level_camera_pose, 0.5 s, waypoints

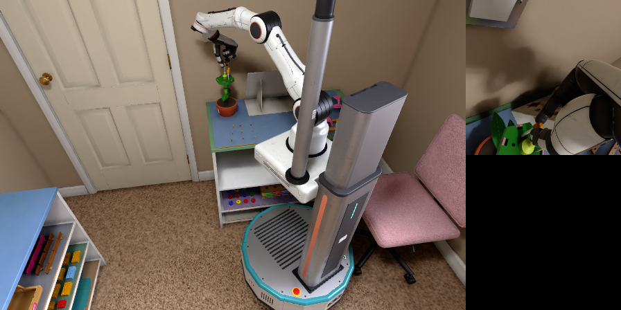R -71 693 1548, 0 100 2, 73 -1 68, 0, tips 21 51 176, 23 80 178, 9 63 92, -15 60 82, -31 58 74. Base. Camera 1766, -2 67 74, 100 4 0
R482673637500600502573499568000t500500500i500500500m500500500r500500500l500500500 B500500500

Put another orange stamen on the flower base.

R483676637t501506498i501494498l501500500
